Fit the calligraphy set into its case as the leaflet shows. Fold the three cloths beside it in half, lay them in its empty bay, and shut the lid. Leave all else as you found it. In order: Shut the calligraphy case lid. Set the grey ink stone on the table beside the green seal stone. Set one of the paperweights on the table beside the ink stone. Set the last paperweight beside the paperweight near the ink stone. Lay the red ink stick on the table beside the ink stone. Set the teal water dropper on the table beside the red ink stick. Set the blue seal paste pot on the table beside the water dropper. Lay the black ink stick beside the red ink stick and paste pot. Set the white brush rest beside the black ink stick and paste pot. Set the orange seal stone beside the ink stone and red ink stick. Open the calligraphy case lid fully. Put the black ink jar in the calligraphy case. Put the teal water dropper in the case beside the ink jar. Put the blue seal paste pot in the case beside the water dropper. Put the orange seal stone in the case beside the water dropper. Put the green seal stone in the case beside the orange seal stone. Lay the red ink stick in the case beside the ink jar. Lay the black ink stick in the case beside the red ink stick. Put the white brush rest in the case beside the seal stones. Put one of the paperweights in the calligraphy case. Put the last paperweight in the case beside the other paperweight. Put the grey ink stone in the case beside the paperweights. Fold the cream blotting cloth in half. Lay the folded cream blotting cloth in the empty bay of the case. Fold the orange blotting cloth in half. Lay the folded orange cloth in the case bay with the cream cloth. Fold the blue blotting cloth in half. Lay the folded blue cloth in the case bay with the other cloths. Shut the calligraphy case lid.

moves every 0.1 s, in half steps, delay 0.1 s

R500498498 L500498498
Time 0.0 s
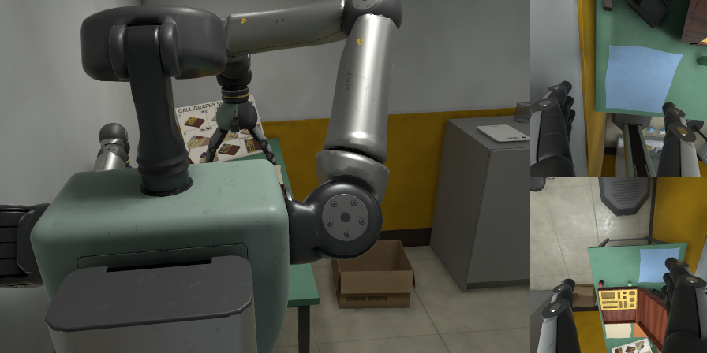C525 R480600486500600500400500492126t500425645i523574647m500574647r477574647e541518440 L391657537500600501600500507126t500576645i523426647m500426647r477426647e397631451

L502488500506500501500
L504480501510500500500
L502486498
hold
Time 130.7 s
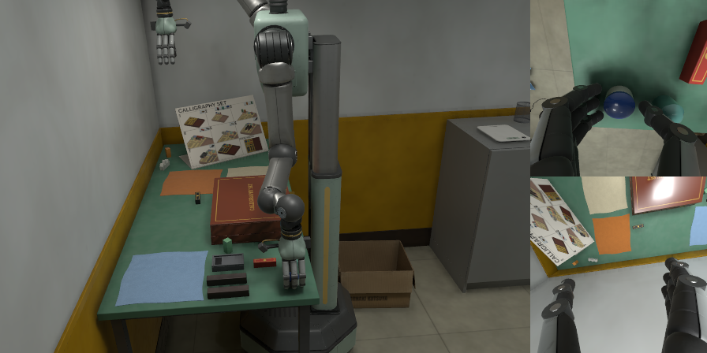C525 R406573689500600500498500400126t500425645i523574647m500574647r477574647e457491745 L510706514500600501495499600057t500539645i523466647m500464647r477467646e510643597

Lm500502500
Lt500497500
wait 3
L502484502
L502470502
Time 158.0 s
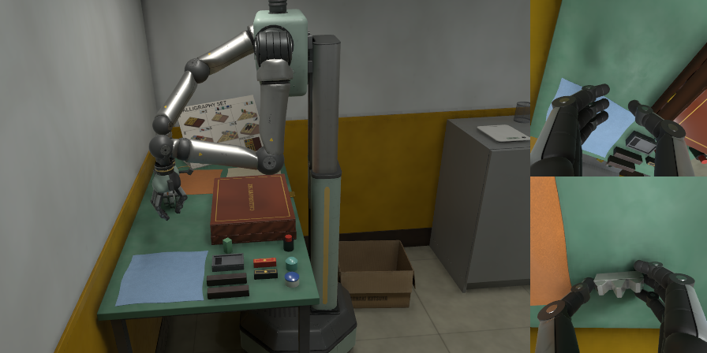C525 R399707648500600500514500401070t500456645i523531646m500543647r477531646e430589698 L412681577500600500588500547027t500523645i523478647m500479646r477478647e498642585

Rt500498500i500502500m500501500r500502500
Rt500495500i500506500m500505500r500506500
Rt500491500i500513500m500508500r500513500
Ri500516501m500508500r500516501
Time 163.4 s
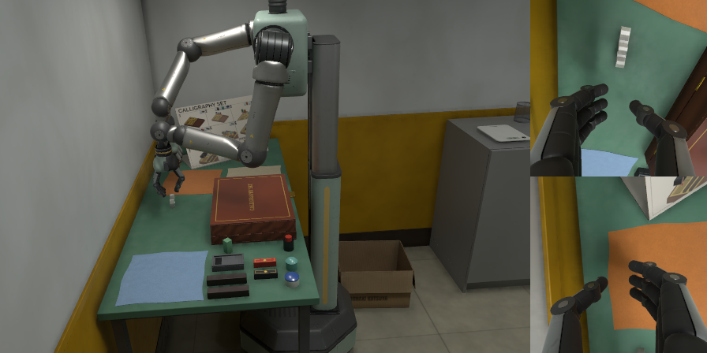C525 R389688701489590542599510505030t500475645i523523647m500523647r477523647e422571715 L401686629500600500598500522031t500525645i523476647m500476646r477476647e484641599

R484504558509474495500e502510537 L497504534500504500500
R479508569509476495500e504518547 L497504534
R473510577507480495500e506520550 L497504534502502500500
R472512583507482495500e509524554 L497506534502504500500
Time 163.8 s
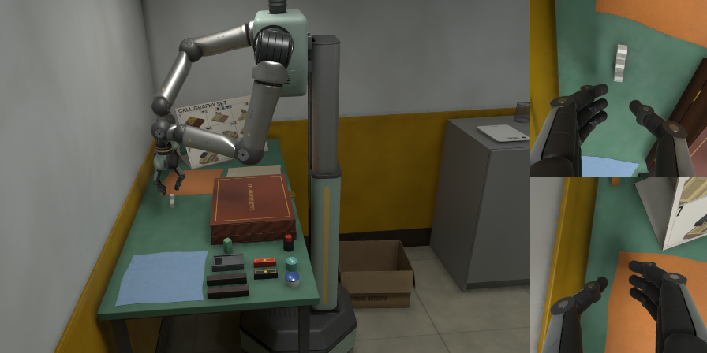C525 R384690717484588545597504526030t500475645i523523647m500523647r477523647e423574726 L400688637500600500598500519031t500525645i523476647m500476646r477476647e482640604

R472512585507484495500e513526555 L497504534500504500500
R478512588505488497500e515524557 L497504534500504500500
R480512588502494498500e519522558 L497504534
R486510577502496500500e517516547 L499504528500502502500
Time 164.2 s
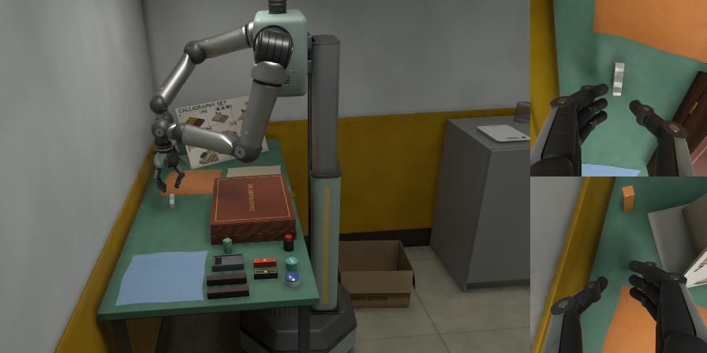C525 R378692734483587547594500534030t500475645i523523647m500523647r477523647e425577736 L398689644501600500599499516031t500525645i523476647m500476646r477476647e480640607

R492506560 L498502522500502502500
R497502532 L500500512500502500500
R500498512
hold
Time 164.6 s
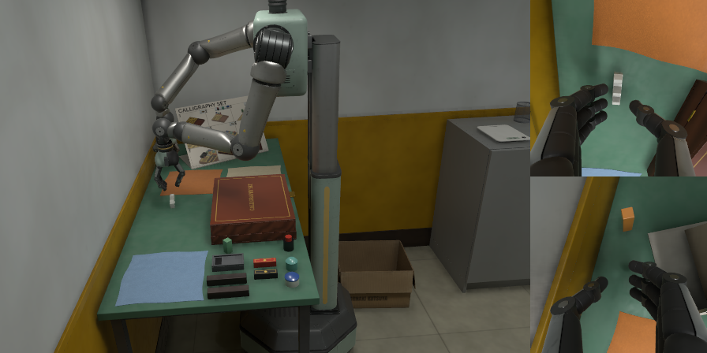C525 R376694745482586547594500535030t500475645i523523647m500523647r477523647e428579745 L398690648500600499599500515031t500525645i523476647m500476646r477476647e478639610

L501500496
hold
hold
hold
R503498494 L503498496
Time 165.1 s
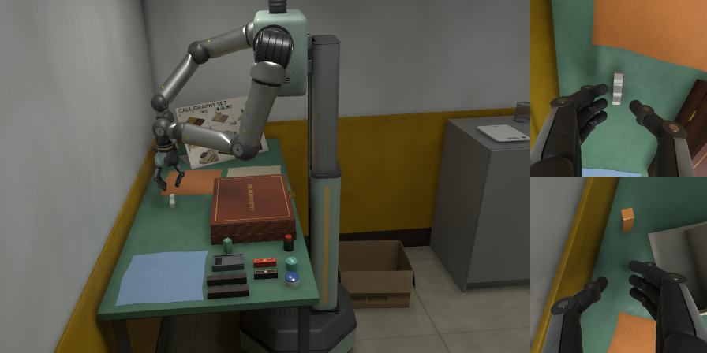C525 R376694745482586547594500535030t500475645i523523647m500523647r477523647e428579745 L398690648500600500599500515031t500525645i523476647m500476646r477476647e478639610

hold
hold
hold
hold
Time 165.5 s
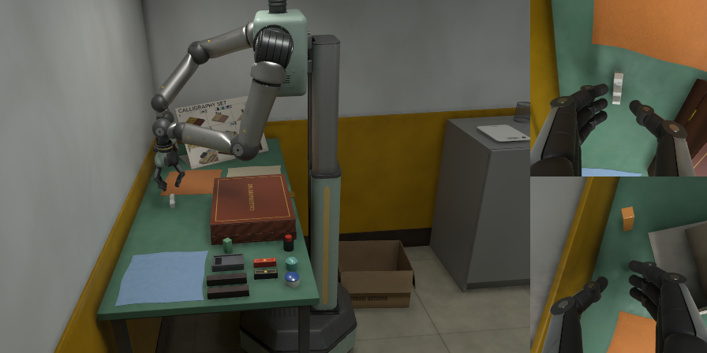C525 R376694744482586547594500535030t500475645i523523647m500523647r477523647e428579744 L398690648500600500599500515031t500525645i523476647m500476646r477476647e478639610

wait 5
R501498508 L500506498
R499500520500498500500 L500514498
R497502532500496500500e510506524 L502520498
R498502538500494500500e515508533 L502524498
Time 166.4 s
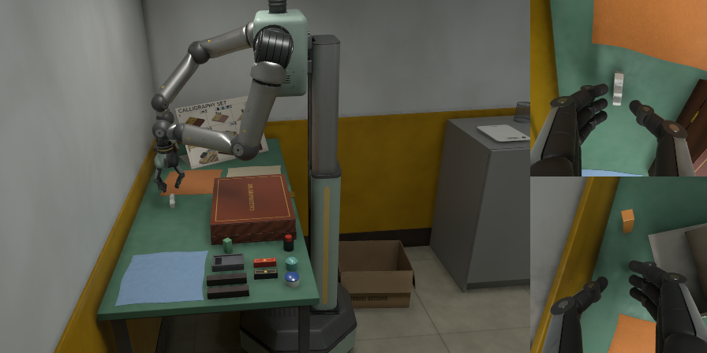C525 R376694746482586547593500535030t500475645i523523647m500523647r477523647e428579746 L398692647500600500599500515031t500525645i523476647m500476646r477476647e478639610

R497504542500494500500e514506529 L502528498
R495504542500494500500 L502528498
R496504540500496500500 L503530496
R498506540500496500500 L501530494
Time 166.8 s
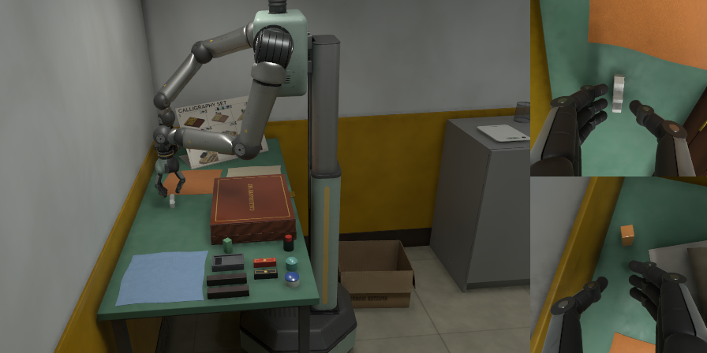C525 R375696756480587546592500540030t500475645i523523647m500523647r477523647e431580752 L398698647501600500599500515031t500525645i523476647m500476646r477476647e480639612

R498508538 L501528496
R498510538 L502526498502502502500
R498508526e514516512 L502520498
R501504520e512518512 L503514496500500500500
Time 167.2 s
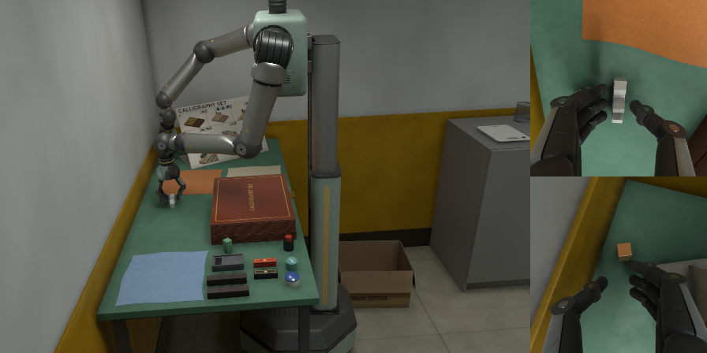C525 R374698764480587546591500541030t500475645i523523647m500523647r477523647e433580756 L397704647500600500599500514031t500525645i523476647m500476646r477476647e481639614

R502500511
L500500498
hold
hold
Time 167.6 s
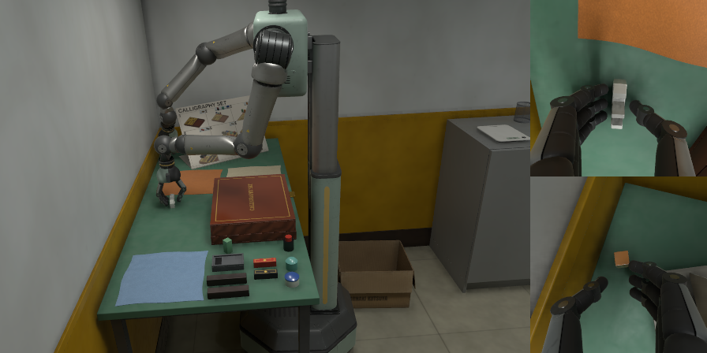C525 R373699767480587546591500541030t500475645i523523647m500523647r477523647e434582758 L397706647500600500599500514031t500525645i523476647m500476646r477476647e481639615

Lt500499500i500502500m500501500r500502500
Lt500496500i500506500m500505500r500505500
Lr500505500
Lt500496500i500506500m500505500r500505500
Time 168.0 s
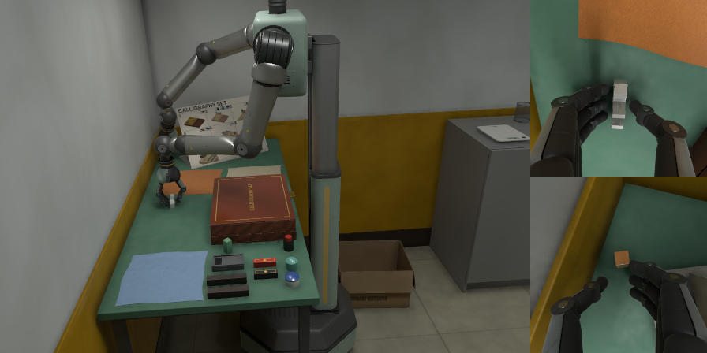C525 R373699767480587546591500541030t500475645i523523647m500523647r477523647e434582758 L397706647500600500599500514029t500524645i523478647m500477646r477478647e481639615

Lt500496500i500506500m500505500r500505500
Lt500496500i500506500m500505500r500505500
Lt500496501i500506500m500505500r500505500
Lt500496500i500503499m500505500r500505500
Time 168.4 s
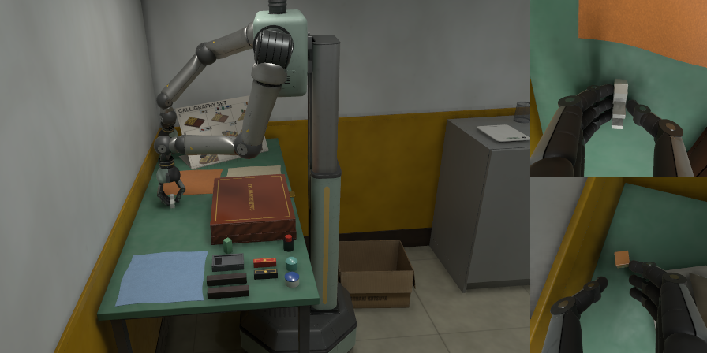C525 R373699767480587546591500541030t500475645i523523647m500523647r477523647e434582758 L397706647500600500599500514018t500520645i523485647m500484647r477484647e481639615

Lt500501500i500500499m500505500r500501500
Lt500496499i500503499m500501500r500502499
Lt500490496i500507498m500504498r500505498
Lt500483493i500510497m500506497r500508497
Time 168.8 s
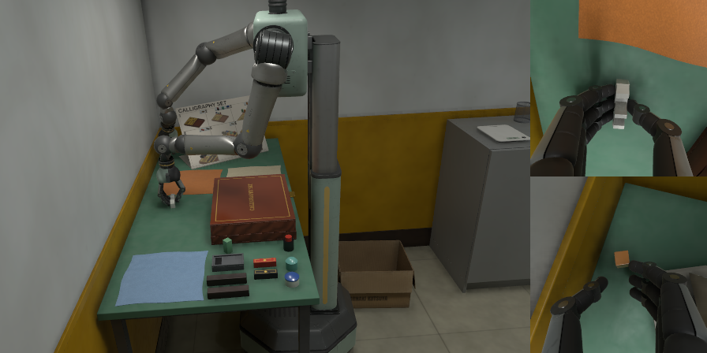C525 R373699767480587546591500541030t500475645i523523647m500523647r477523647e434582758 L397706647500600500599500514015t500520645i523486647m500487647r477486647e481639615

Lt500482492i500510496m500508496r500509496
hold
Lt500483493
Lr500509497
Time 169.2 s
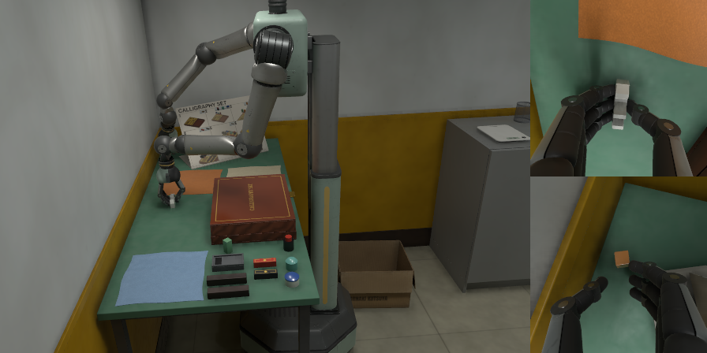C525 R373699767480587546591500541030t500475645i523523647m500523647r477523647e434582758 L397706647500600500599500514013t500518644i523488647m500487646r477486646e481639615

hold
R502498500
R503500507
R504500515
R501502520
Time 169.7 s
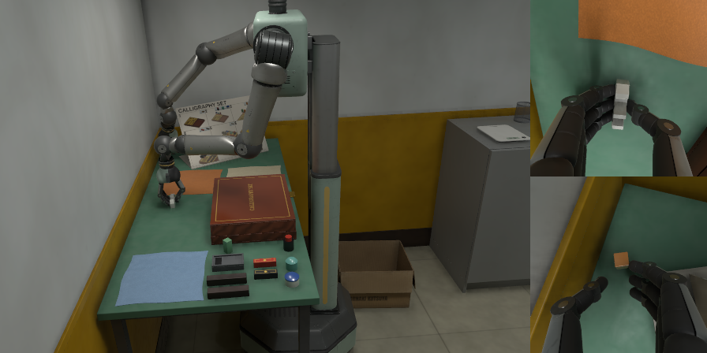C525 R373699768480587546591500541030t500475645i523523647m500523647r477523647e434582758 L397706647500600500599500514013t500518644i523488647m500487646r477486647e481639615

R496506522
R495506519
R493504517
R496504513
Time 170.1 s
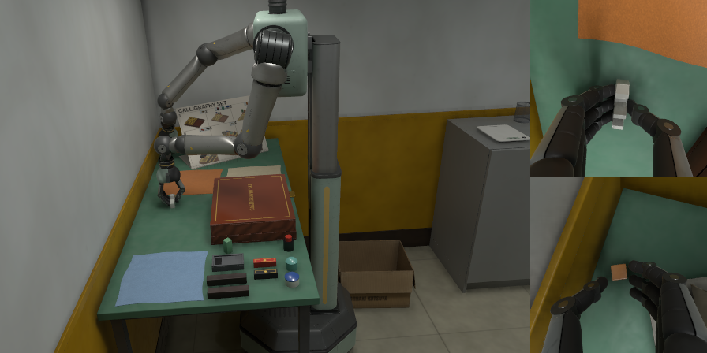C525 R372701774480587546591500541030t500475645i523523647m500523647r477523647e435584758 L397706647500600500599500514013t500518644i523488647m500487646r477486647e481639615

R498502510
R499500504
R500500502
hold
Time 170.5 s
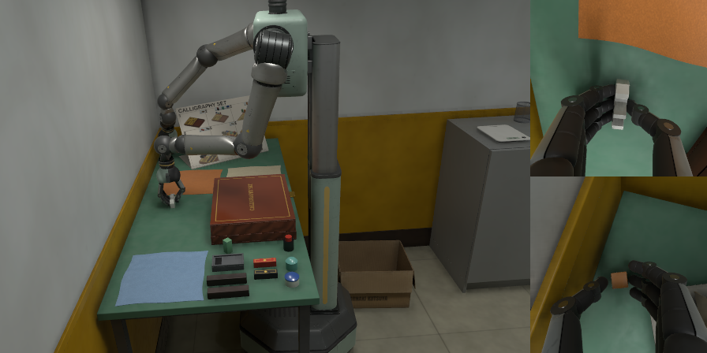C525 R371702775480587546591500541030t500475645i523523647m500523647r477523647e435585758 L397706647500600500599500514013t500518644i523488647m500487646r477486647e481639615

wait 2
Rt500503500i500497500m500496500r500497500
Rt500505500i500495500m500495500r500495500
Ri500495500m500495500r500495500
R502496498t500505500i500495500m500495500r500495500
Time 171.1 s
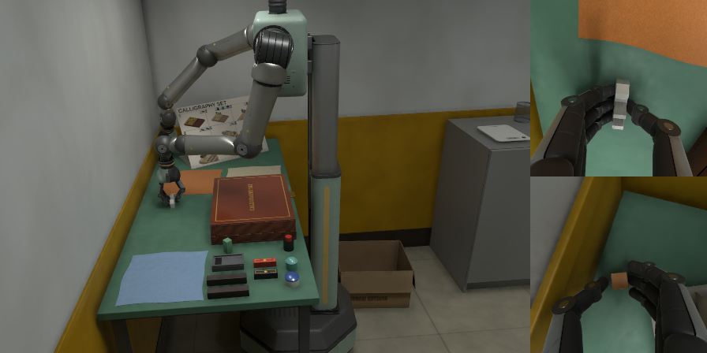C525 R371702776480587546591500541024t500478645i523520647m500520647r477520647e435585758 L397706647500600500599500514013t500518644i523488647m500487646r477486647e481639615

Rt500505500i500495500m500495500r500495500
Rt500502500i500495500m500499500r500495500
Rt500499500i500495500r500495500
Ri500495500r500495500
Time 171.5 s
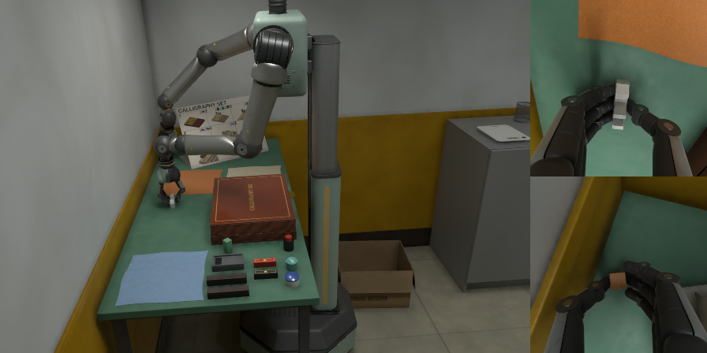C525 R371702776480587546591500541019t500481645i523515647m500518647r477515647e435585758 L397706647500600500599500514013t500518644i523488647m500487646r477486647e481639615

Ri500495500r500495500
Ri500495500r500495500
Ri500495500r500495500
Ri500494500r500495500
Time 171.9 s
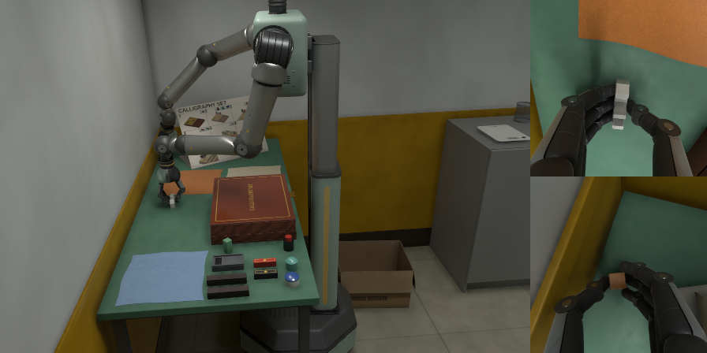C525 R371702776480587546591500541021t500479645i523510647m500518647r477509647e435585758 L397706647500600500599500514013t500518644i523488647m500487646r477486647e481639615

Rt500504499i500499499m500497499r500499499
Rt500507498i500498499m500496499r500499499
Rt500507498i500499499
Rt500507497i500498498m500495498r500499499
